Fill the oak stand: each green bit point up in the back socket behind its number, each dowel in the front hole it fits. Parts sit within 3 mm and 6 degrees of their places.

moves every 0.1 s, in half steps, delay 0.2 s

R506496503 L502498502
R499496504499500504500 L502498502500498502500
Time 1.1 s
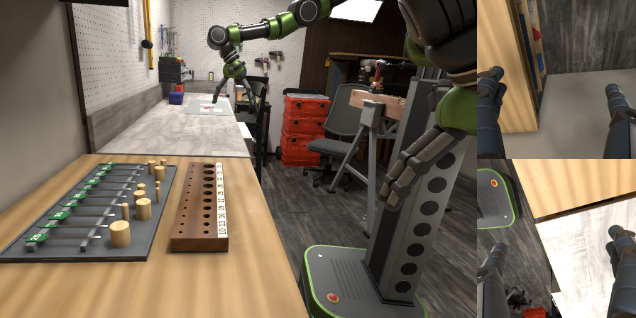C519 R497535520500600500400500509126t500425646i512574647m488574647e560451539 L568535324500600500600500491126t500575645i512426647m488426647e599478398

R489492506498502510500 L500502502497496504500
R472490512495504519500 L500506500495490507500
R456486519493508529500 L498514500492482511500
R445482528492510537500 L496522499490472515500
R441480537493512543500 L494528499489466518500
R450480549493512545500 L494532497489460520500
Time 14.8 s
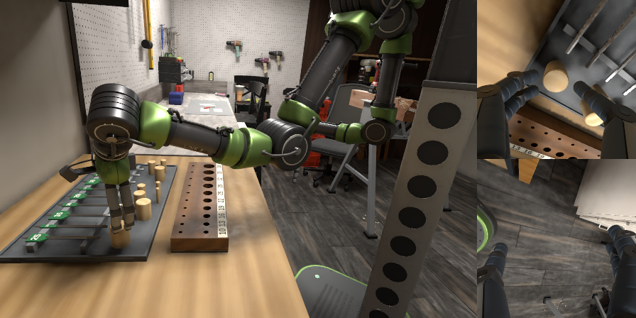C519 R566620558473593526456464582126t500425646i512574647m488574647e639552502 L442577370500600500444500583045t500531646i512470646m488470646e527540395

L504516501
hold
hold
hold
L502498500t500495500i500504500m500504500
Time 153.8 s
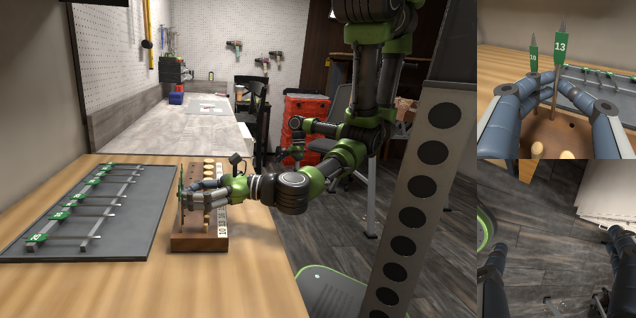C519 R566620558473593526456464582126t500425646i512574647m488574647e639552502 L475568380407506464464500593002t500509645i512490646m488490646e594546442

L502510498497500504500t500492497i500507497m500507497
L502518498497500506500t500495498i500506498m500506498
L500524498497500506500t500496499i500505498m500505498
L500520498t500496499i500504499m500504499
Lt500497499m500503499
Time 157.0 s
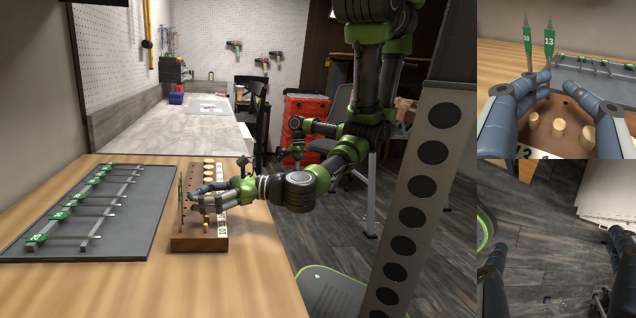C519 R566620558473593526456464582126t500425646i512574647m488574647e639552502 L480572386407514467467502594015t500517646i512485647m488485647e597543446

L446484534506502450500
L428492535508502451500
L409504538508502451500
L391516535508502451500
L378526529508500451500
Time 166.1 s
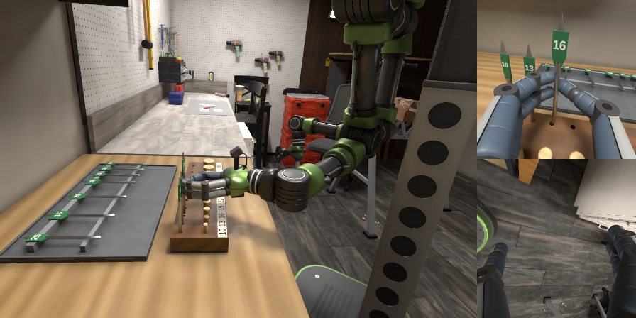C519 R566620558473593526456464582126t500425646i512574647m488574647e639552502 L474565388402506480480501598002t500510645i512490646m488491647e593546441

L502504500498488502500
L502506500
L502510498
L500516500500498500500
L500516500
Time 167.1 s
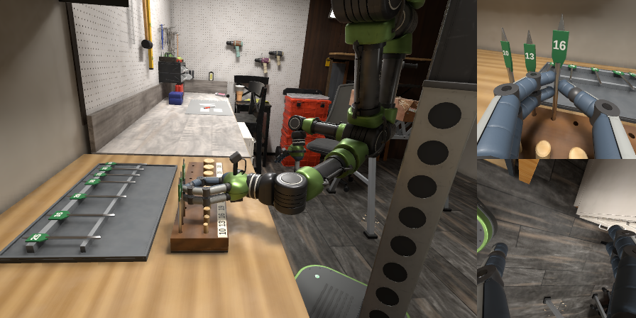C519 R566620558473593526456464582126t500425646i512574647m488574647e639552502 L474569388404504473473502596002t500510645i512490646m488491647e596545441

L501518496493500503500t500494498i500507497m500507497
L501524496t500496499i500505498m500506498
L500520498t500496499m500505498
L500512498t500496499i500504499m500504499
Lt500496499m500503499
Lt500497499i500503499
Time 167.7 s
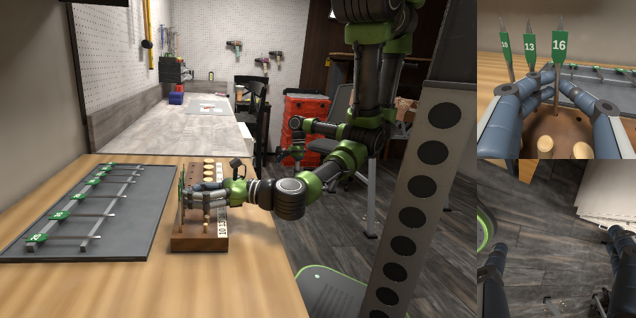C519 R566620558473593526456464582126t500425646i512574647m488574647e639552502 L474572388404502473473504596003t500511646i512490646m488491647e595546441

Lm500503499
Lm500502499
Li500503499
Lt500498499i500501499m500501499
Lt500499500i500501500m500501500
Lt500502500i500499500m500499500
Lt500503500i500497500m500497500
Lt500504500i500496500m500496500
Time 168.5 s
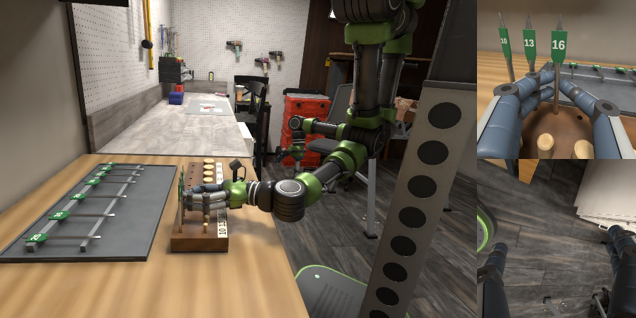C519 R566620558473593526456464582126t500425646i512574647m488574647e639552502 L474572388404502473473505596005t500511646i512489647m488491647e594546440

Lt500504500i500496500m500495500
hold
Lt500501500i500499500
hold
hold
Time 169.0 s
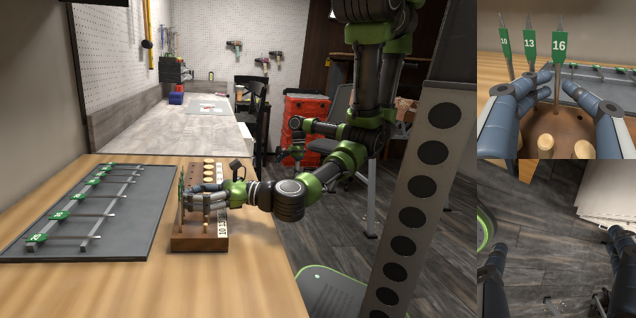C519 R566620558473593526456464582126t500425646i512574647m488574647e639552502 L474572388404502473473505596014t500516646i512485647m488486647e594546440

hold
hold
hold
L518500503
L533500509
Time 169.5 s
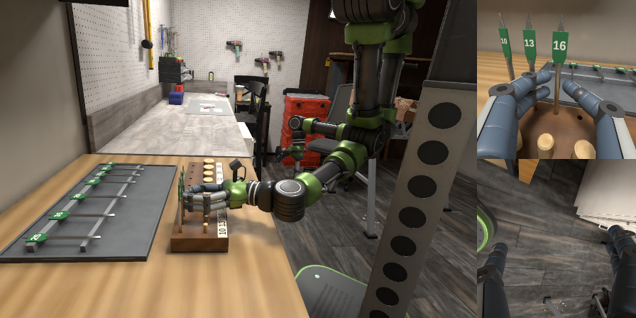C519 R566620558473593526456464582126t500425646i512574647m488574647e639552502 L474572388404502473473505596015t500517646i512485647m488485647e594546440

L538500514500500498500
L531500519501502494500
L512498524502506486500
L491498531501510478500
L467494541501512468500
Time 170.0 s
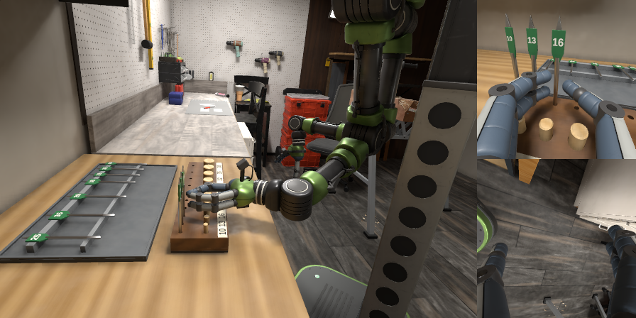C519 R566620558473593526456464582126t500425646i512574647m488574647e639552502 L479572390404503473473505596015t500517646i512485647m488485647e596544445

L449490551502514460500
L432484560503516456500
L418482568505516454500
L407482576505518454500
L400484581505516454500
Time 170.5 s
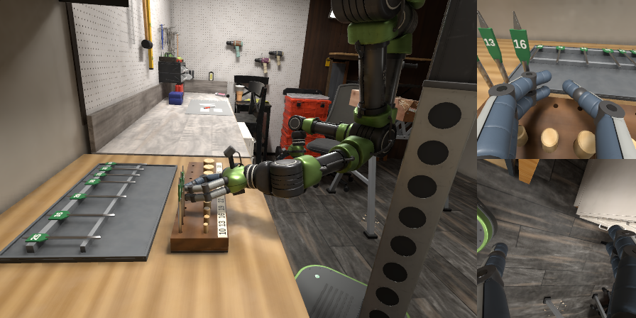C519 R567620558473593526456464582126t500425646i512574647m488574647e639552502 L473572399405525481483508598015t500517646i512485647m488485647e600544438

L395492585506514452500
L391500586506510450500
L387510583506504450500
L384518581506502450500
L384524579504500450500
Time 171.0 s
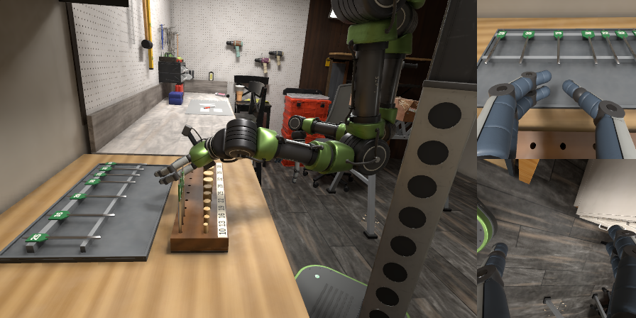C519 R566620558473593526456464582126t500425646i512574647m488574647e639552502 L453571415416554492496509600015t500517646i512485647m488485647e583551420

L384524579504500450500
L386522581502498450500
L389516586502496450500
L394510592500496449500
L403504602500494449500
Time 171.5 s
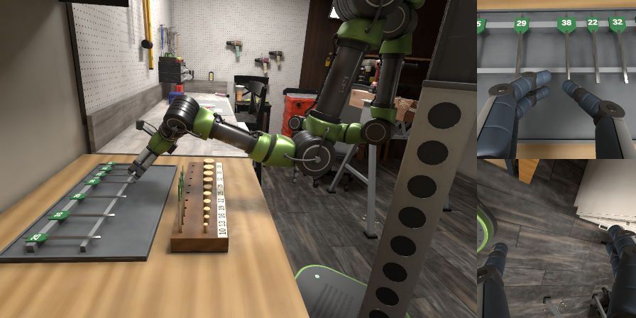C519 R566620558473593526456464582126t500425646i512574647m488574647e639552502 L430576432440580494499507600015t500517646i512485647m488485647e547550417

L416502608501494454500
L430502610501492456500
L450504609503492458500
L467502604502492462500
L484500591501492468500
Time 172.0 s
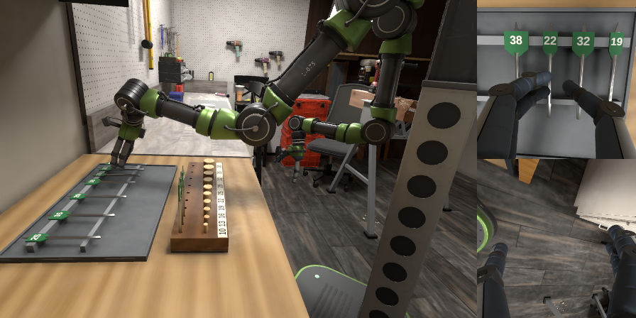C519 R566620558473593526456464582126t500425646i512574647m488574647e639552502 L411579452471595492498508600015t500517646i512485647m488485647e512533426

L497498572500494474500
L502502549501496482500
L506508527
hold
L504506501500500500500
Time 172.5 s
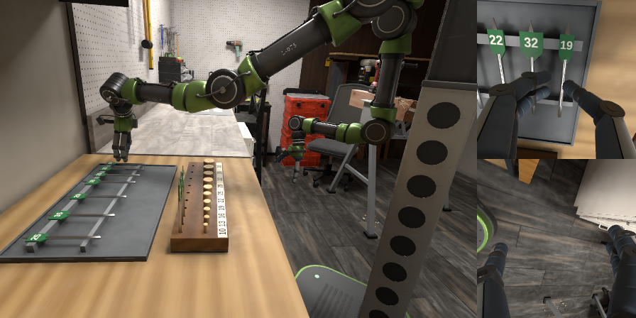C519 R566620558473593526456464582126t500425646i512574647m488574647e639552501 L407580470494599491494509599015t500517646i512485647m488485647e494514436

L502500498
hold
hold
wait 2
L504496499
hold
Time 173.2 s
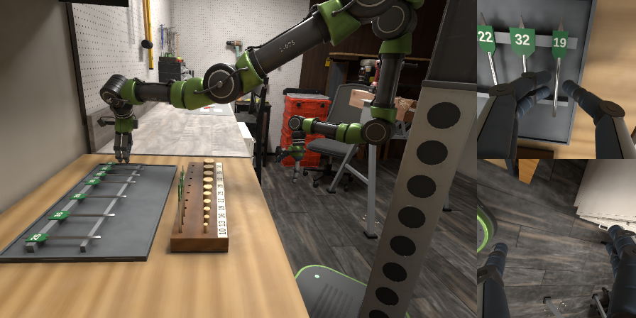C519 R566620558473593526456464582126t500425646i512574647m488574647e639552501 L407581471496600491494509599015t500517646i512485647m488485647e493512437

hold
L504496501
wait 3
L500500498500498500500
L498504498500494500500
L498514498
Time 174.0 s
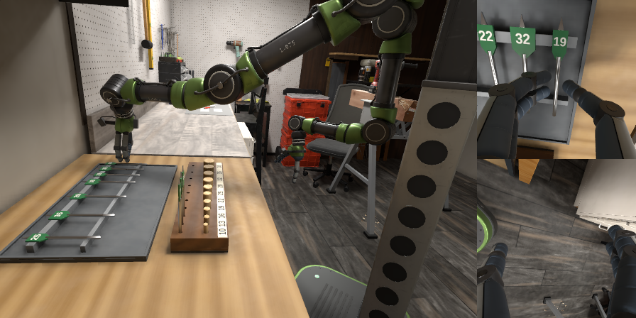C519 R566620558473593526456464582126t500425646i512574647m488574647e639552501 L407581471496600491494509599015t500517646i512485647m488485647e494512437

L500520498
L500524498
L502520498
L504514499
hold
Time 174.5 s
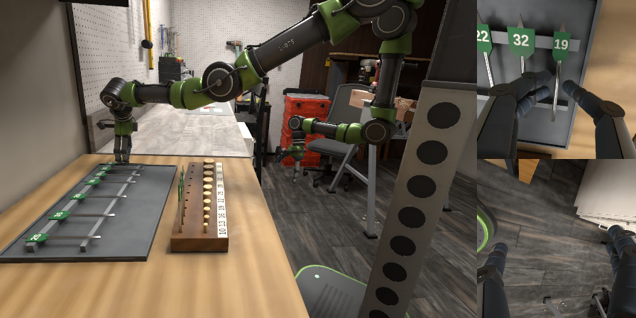C519 R566620558473593526456464582126t500425646i512574647m488574647e639552501 L406584471496600491492509599015t500517646i512485647m488485647e492511437

L504500501
hold
hold
Lt500494500i500505500m500505500
Lm500506500
Lt500493500i500506500m500506500
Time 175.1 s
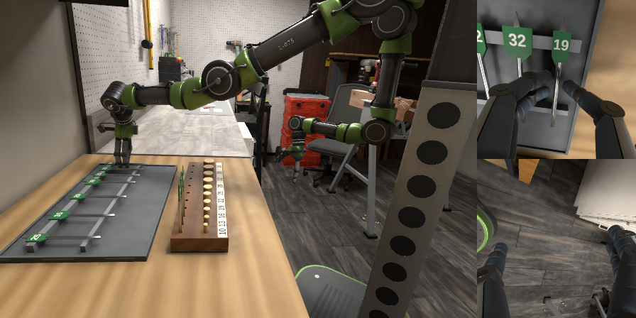C519 R566620558473593526456464582126t500425646i512574647m488574647e639552501 L406586471496600491492509599015t500517646i512485647m488485647e492510437

Lt500493500i500506500m500506500
L502494498t500498499i500502499m500502499
L505482497500500502500t500494497i500504498m500505498
L509468491501502506500t500490494i500507496m500508496
L524460477504502515500t500488494i500509496m500509496
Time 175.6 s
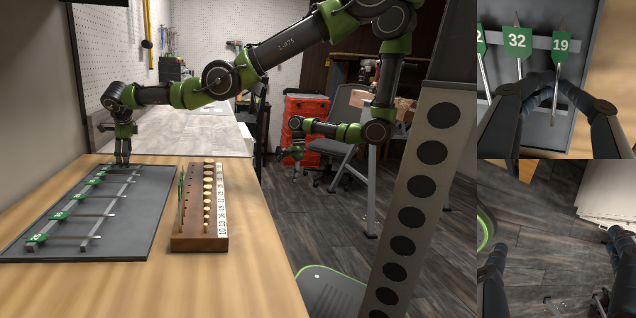C519 R566620558473593526456464582126t500425646i512574647m488574647e639552501 L406586471496600491492509599004t500511647i512490648m488490648e492510437

L538460464504504523500
L553464450505504529500
L565468437506504537500t500490496m500509496
L574472427507504544500
L582476418509504548500
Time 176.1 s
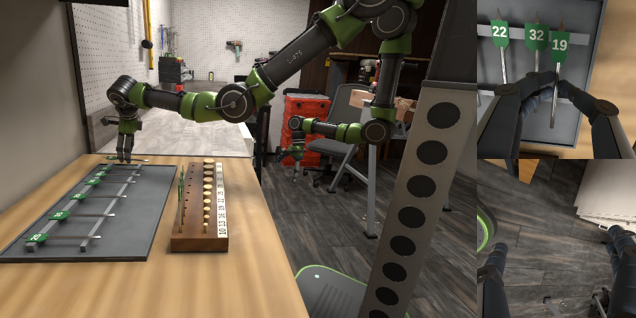C519 R566620558473593526456464582126t500425646i512574647m488574647e639552501 L410579466485599493493506600002t500509645i512490647m488490647e504526432

L584476416508504550500
L585476414506502552500
L584478416504502551500
L584478416504502551500
L584480416504500551500
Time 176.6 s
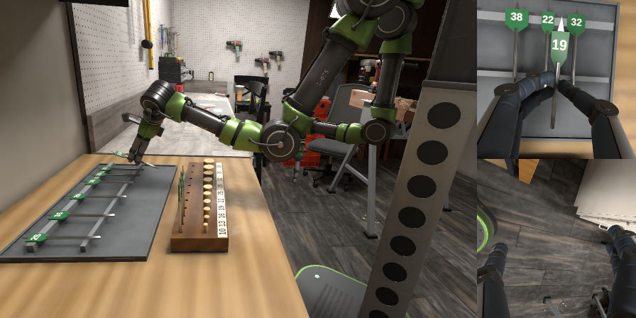C519 R566620558473593526456464582126t500425646i512574647m488574647e639552502 L425574450455589500495498600002t500509645i512490647m488490647e534546422

L582480416502500551500
L582480418502498553500
L582480418500498553500
L582480418498496552500
L580482418496496550500
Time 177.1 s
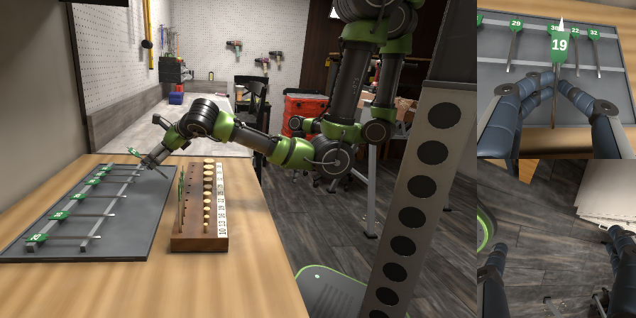C519 R566620558473593526456464582126t500425646i512574647m488574647e639552502 L440570433426567503497493600002t500509645i512490647m488491647e566552417

L580482418496494550500
L578482417494494552500
L578482417494492552500
L578482417492492551500
L576486419490490549500
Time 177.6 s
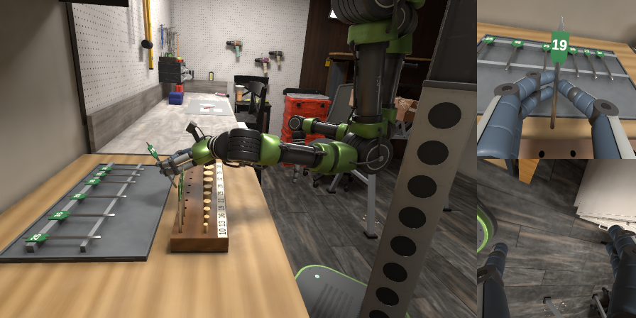C519 R566620558473593526456464582126t500425646i512574647m488574647e639552502 L456566417407538500497493600002t500509645i512490647m488491647e591549424

L573490425488488547500
L561498435489488541500
L544510452491492531500
L527518470493496521500
L514516486
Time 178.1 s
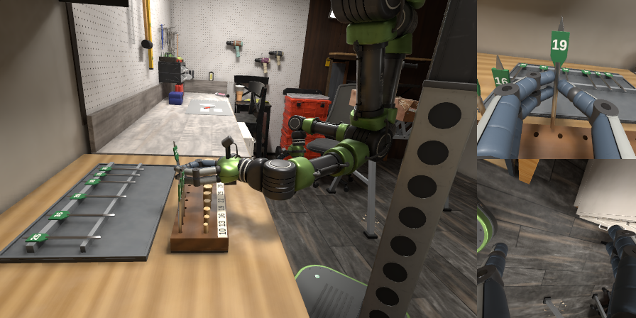C519 R566620558473593526456464582126t500425646i512574647m488574647e639552502 L470562401400505492492498600002t500509645i512490647m488491647e596546437

hold
hold
hold
L500500498
hold
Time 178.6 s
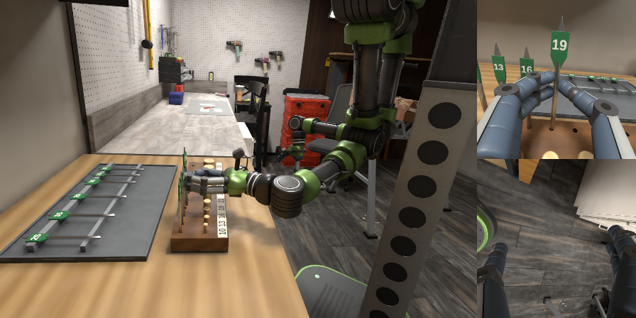C519 R566620558473593526456464582126t500425646i512574647m488574647e639552502 L474565397401495491491500600002t500509645i512490647m488491647e594546440

hold
L500502498500498502500
L500504500
L498506500499496504500
L498508500497498504500t500491496i500510496
L500510498
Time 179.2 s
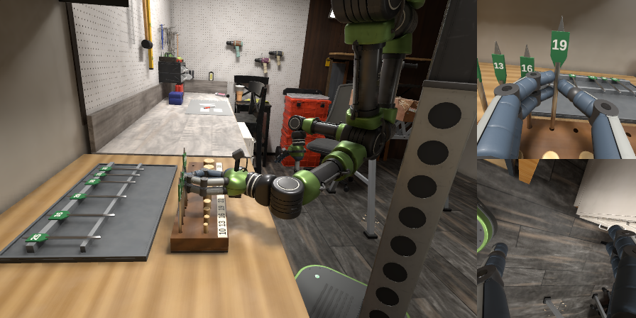C519 R566620558473593526456464582126t500425646i512574647m488574647e639552502 L474565397401495490490500599002t500509645i512490647m488491647e594546439

L500512498
L502514498
L500514500
hold
hold
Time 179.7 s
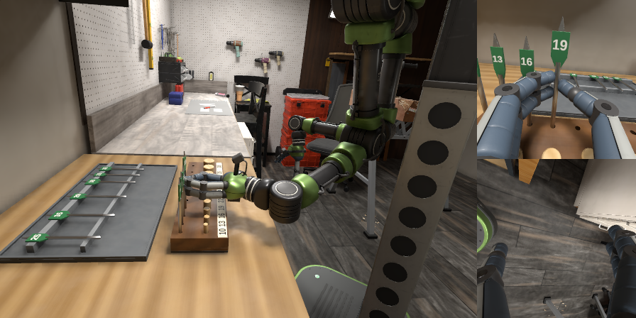C519 R566620558473593526456464582126t500425646i512574647m488574647e639552502 L473568397401493489489501599002t500510645i512490647m488491647e593546439

hold
L502500498
hold
Lt500492497i500508497m500508497
L502506498499500504500t500494498i500507497m500506497
L503516496499500506500t500495499i500506498m500505498
L503522496t500496499i500505498m500504498
L503522496499500504500i500504498
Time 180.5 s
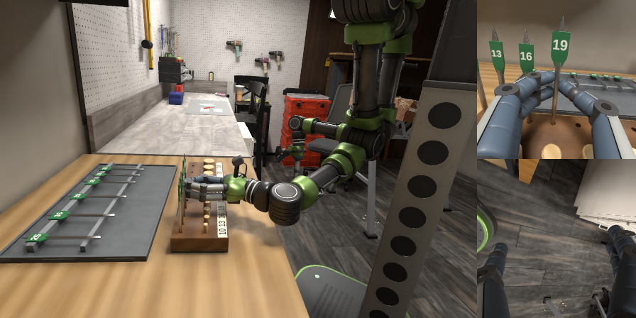C519 R566620558473593526456464582126t500425646i512574647m488574647e639552502 L473569397401493489489501599002t500510646i512490647m488491647e593547438

L502514498t500496498m500503499
Li500503498m500502499
Lt500497498
Lt500497499i500503499
hold
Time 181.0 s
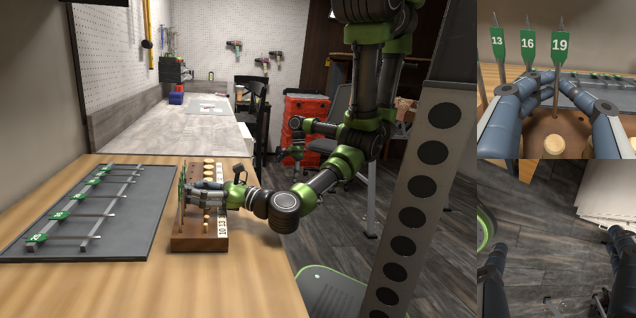C519 R566620558473593526456464582126t500425646i512574647m488574647e639552502 L473572396401490489489501599003t500511646i512490646m488491646e592547437

hold
hold
hold
L500500500m500502500
hold
hold
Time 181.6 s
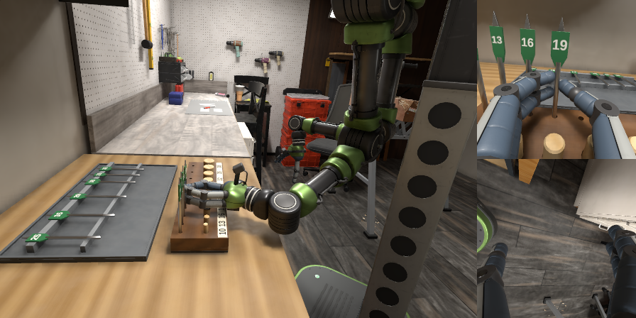C519 R566620558473593526456464582126t500425646i512574647m488574647e639552502 L473572396401490489489501599004t500511646i512490647m488490646e592547437

L500500498m500502499
Li500503499
hold
hold
Lt500498499i500502499
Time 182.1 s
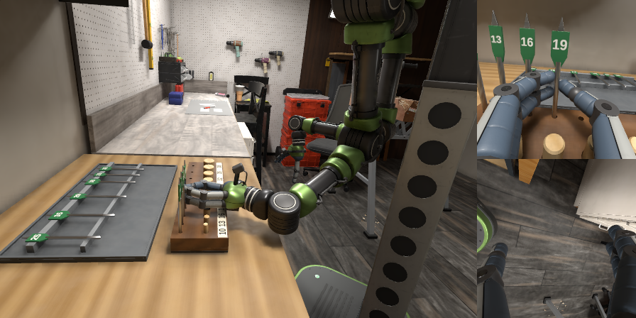C519 R566620558473593526456464582126t500425646i512574647m488574647e639552502 L473573396401490489489501599004t500511646i512490647m488490647e592547437

Lt500499500i500501500m500501500
Lt500501500i500499500m500499500
Lt500503500i500497500m500497500
Lt500504500i500496500m500496500
Lt500504500i500496500m500496500
Li500498500m500497500
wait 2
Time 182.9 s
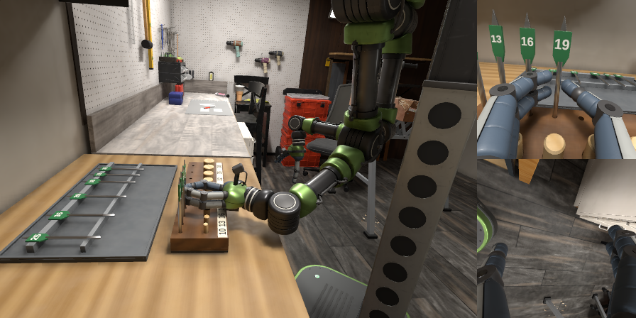C519 R566620558473593526456464582126t500425646i512574647m488574647e639552502 L473573396401490489489501599013t500515646i512485647m488486647e591547437

Lt500500499
hold
hold
hold
hold
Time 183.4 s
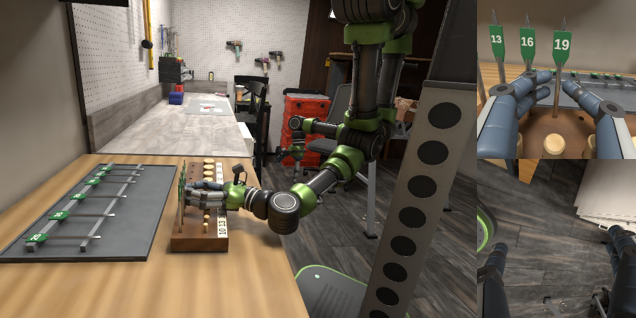C519 R566620558473593526456464582126t500425646i512574647m488574647e639552502 L473573396401490489489501599014t500516645i512485647m488485647e591547437

hold
L518502501
L534502503
L545498511499500496500
L546490519499502492500
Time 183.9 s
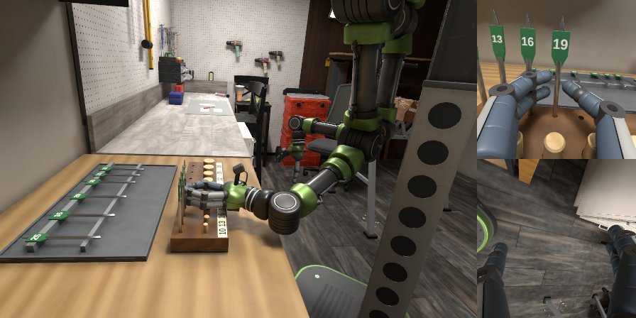C519 R566620558473593526456464582126t500425646i512574647m488574647e639552502 L474573396401490489489501599014t500516645i512485647m488485647e592547437

L540470531499506482500
L532456542498508471500
L521442548498510463500
L511440548499510457500
L493450541501510456500
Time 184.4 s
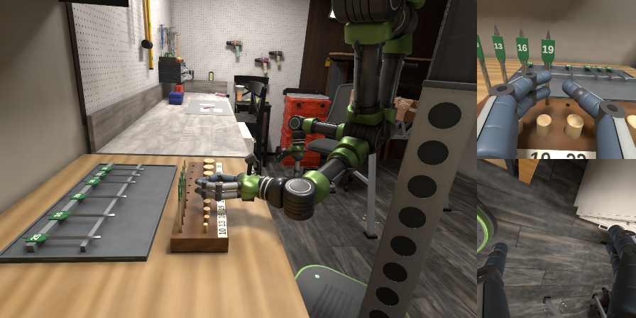C519 R566620558473593526456464582126t500425646i512574647m488574647e639552502 L482569402400501493493503600014t500516645i512485647m488485647e597543446

L476466535501510454500
L455482529504508452500
L434494530504508452500
L416504533506506452500
L401514539506506452500
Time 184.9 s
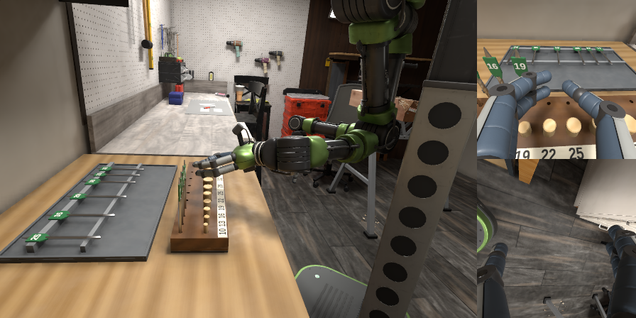C519 R567620558473593526456464582126t500425646i512574647m488574647e639552502 L479562410405533499501504600014t500516645i512485647m488485647e604542442

L390522543506504452500
L381528546504504452500
L377528549502502452500
L374528551500502451500
L372528552500500451500
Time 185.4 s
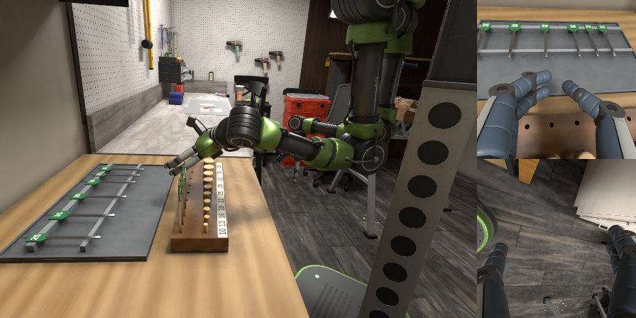C519 R566620558473593526456464582126t500425646i512574647m488574647e639552502 L458566419421562504505501600014t500516645i512485647m488485647e585551422

L374528553500498451500
L376528553500496451500
L382528552500494451500
L389528551502494452500
L397528550502492452500
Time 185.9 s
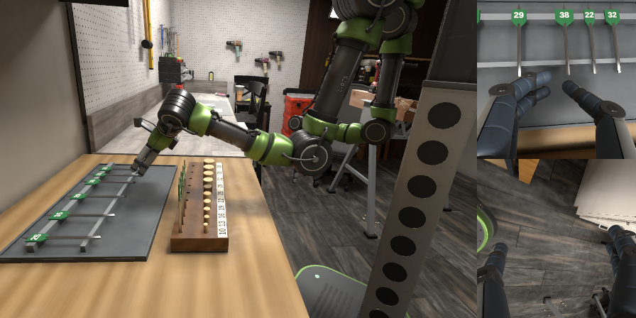C519 R566620558473593526456464582126t500425646i512574647m488574647e639552502 L433574430447585502504500600014t500516645i512485647m488485647e548550416

L409524548502492452500
L423520549501492454500
L440512545501492456500
L455504543500492460500
L470496536499494465500
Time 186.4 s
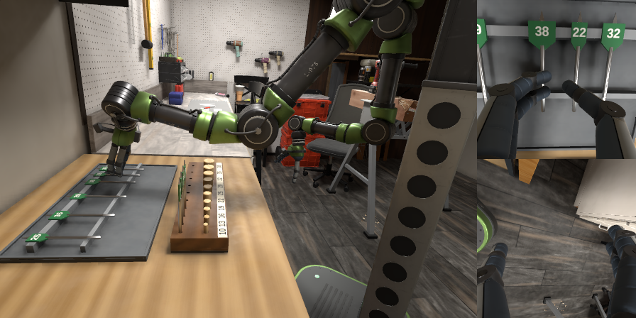C519 R566620558473593526456464582126t500425646i512574647m488574647e639552502 L413580440478598501499499600014t500516645i512485647m488485647e515536418

L483494528500496474500
L495498517499498484500
L501506508499498492500
hold
hold
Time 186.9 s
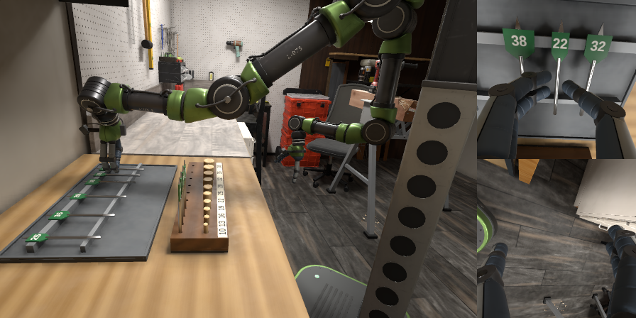C519 R566620558473593526456464582126t500425646i512574647m488574647e639552502 L408580446499600500495500600014t500516645i512485647m488485647e496519422

L502500500
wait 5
L504496501
hold
hold
hold
L504510501500498500500
L502522500500496500500
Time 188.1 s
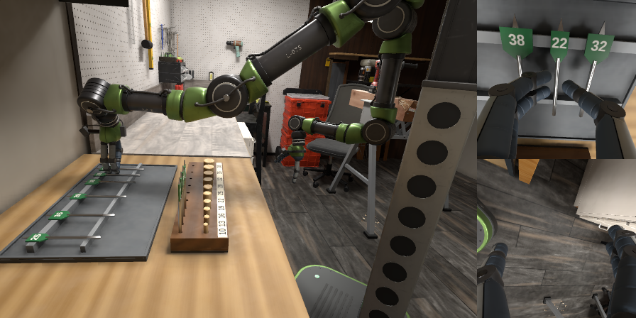C519 R566620558473593526456464582126t500425646i512574647m488574647e639552502 L408581446500600500494500600014t500516645i512485647m488485647e496518422

L502528500
L502522500
L502512500
hold
hold
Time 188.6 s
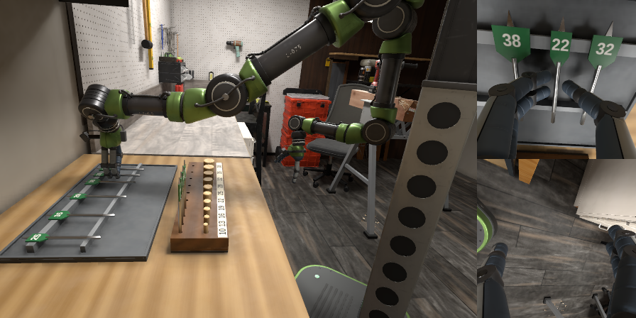C519 R566620558473593526456464582126t500425646i512574647m488574647e639552502 L408585446500600500492500600014t500516645i512485647m488485647e495517423

L504498501
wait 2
Lt500496500i500505500m500505500
hold
Lt500496500i500505500m500505500
Lt500496500i500506500m500506500
Lt500495500i500506500m500506500
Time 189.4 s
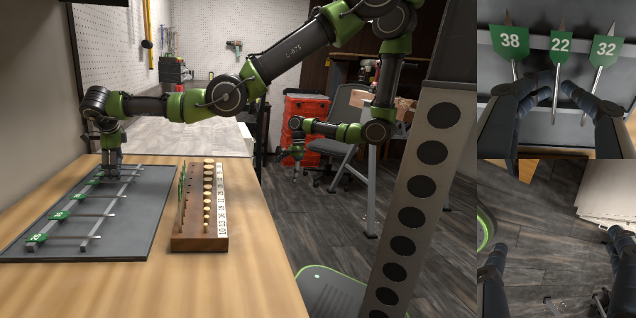C519 R566620558473593526456464582126t500425646i512574647m488574647e639552502 L408586446500600500493500600008t500513645i512488647m488488647e495517423

Lt500499499i500502499m500502499
Lt500495497i500504497m500504497
Lt500491495i500507496m500507496
L502488500t500489495i500508496m500508496
L502468500
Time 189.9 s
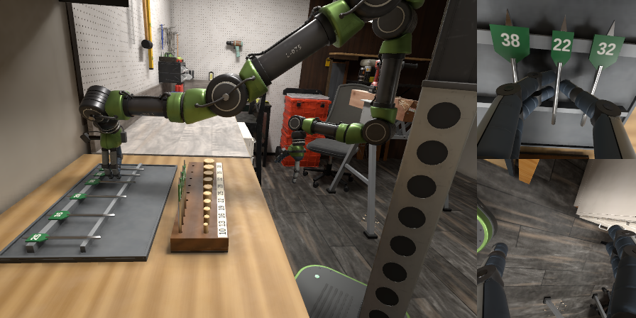C519 R566620558473593526456464582126t500425646i512574647m488574647e639552502 L408586446500600500493500600004t500512645i512491647m488491647e495517423

L504440501501500504500
L506408499501500508500t500491496
L515384492501502516500
L529368486502502525500
L553376472503502533500
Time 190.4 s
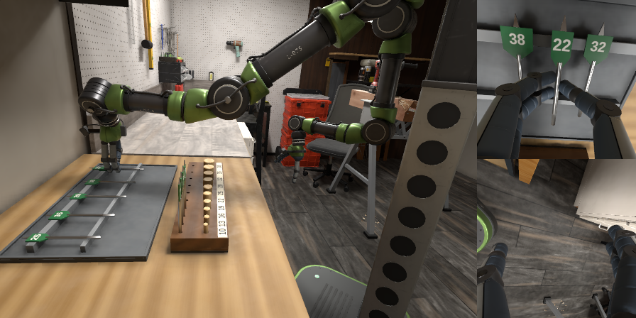C519 R566620558473593526456464582126t500425646i512574647m488574647e639552501 L408579446498600500493500600002t500511645i512491646m488492646e497520422

L580398456504500541500
L605424442503500545500
L618446434502500549500
L620458432500498549500
L618466434500498551500
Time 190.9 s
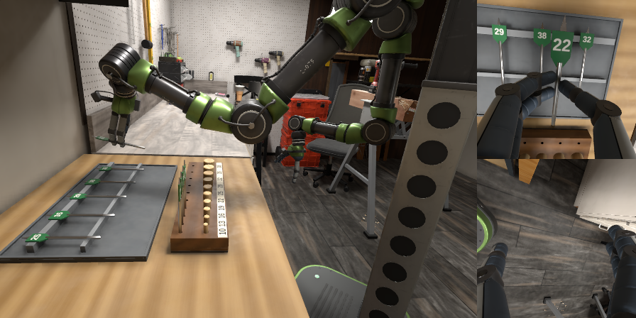C519 R566620558473593526456464582126t500425646i512574647m488574647e639552501 L418556440475597502494496600002t500511645i512492646m488492646e513535419

L613470437500498551500
L609472440500498551500
L605474442498498550500
L600474443498496550500
L598476445496496550500
